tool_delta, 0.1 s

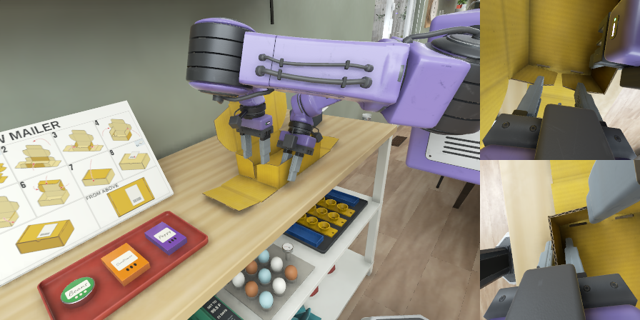R 99 398 701, -33 87 -35, -74 -1 68, 20. L 14 337 723, -1 100 1, 73 1 -69, 55. Base. Camera 423, -4 43 90, 100 10 0

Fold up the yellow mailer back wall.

R500502501501500500500 L499498507499500500501
